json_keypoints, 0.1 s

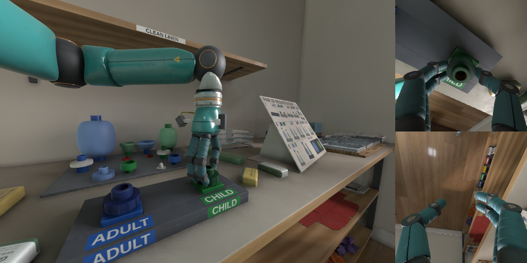R 431 -336 128, 0 0 -100, 55 84 0, 56, tips 0 -37 146, 12 36 147, -12 36 147. L 469 79 56, 0 0 -100, 96 -27 0, 45, tips 0 32 145, 12 -30 146, -12 -30 146. Base. Camera 181 24 182, 96 26 -11, 26 -97 0
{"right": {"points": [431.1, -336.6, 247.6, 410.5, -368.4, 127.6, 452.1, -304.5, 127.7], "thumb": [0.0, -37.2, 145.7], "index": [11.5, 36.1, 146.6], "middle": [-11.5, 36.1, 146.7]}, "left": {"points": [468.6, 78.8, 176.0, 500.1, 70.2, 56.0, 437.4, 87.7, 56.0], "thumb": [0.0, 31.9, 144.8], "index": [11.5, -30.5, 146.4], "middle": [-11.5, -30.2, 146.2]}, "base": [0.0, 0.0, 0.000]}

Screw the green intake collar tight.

{"right": {"points": [431.1, -336.7, 247.2, 410.4, -368.5, 127.1, 452.2, -304.5, 127.3], "thumb": [0.0, -37.2, 145.8], "index": [11.5, 36.4, 146.9], "middle": [-11.5, 36.2, 147.0]}, "left": {"points": [468.0, 78.8, 175.8, 486.9, 62.0, 55.9, 449.5, 95.8, 55.8], "thumb": [0.0, 14.9, 140.8], "index": [11.5, -17.5, 143.5], "middle": [-11.5, -18.4, 143.5]}, "base": [0.0, -0.2, 0.000]}
